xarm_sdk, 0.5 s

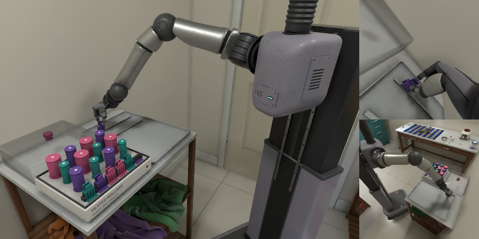R 523 -509 59, 7 -12 -99, 53 -84 14, 3, tips 12 28 104, 13 49 105, 6 37 56, -8 34 50. Base. Camera 610 445 521, -39 -80 -45, -90 44 1
arm.set_servo_cartesian([522.8, -509.4, 58.6, 172.0, 0.2, 32.3])
arm.set_gripper_position(30)
arm.move_thumb(12.4, 27.6, 104.3)
arm.move_index(13.2, 49.3, 105.2)
arm.move_middle(5.6, 36.9, 56.4)
arm.move_ring(-8.5, 33.9, 50.4)
base.move(0.0, 0.0, 0.0)

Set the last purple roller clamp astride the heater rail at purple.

arm.set_servo_cartesian([505.9, -430.0, 130.2, 172.0, -2.2, 32.3])
arm.set_gripper_position(0)
arm.move_thumb(13.6, 38.5, 101.1)
arm.move_index(14.8, 38.3, 101.3)
arm.move_middle(5.7, 37.0, 53.0)
arm.move_ring(-8.5, 34.9, 48.5)
base.move(0.1, -0.1, 0.0)
